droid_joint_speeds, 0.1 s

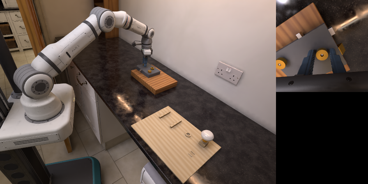R joints -33 57 58 0 65 -142, 652 387 89, 0 0 -100, 7 100 0, 31. Torso joints 578. Base. Camera 306 -626 631, 24 76 -60, 97 -25 7

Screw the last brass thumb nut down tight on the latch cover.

[0.00, 0.00, 0.00, 0.00, 0.00, 0.00, 0.86, 0.000, 0.000, 0.000, 0.00]
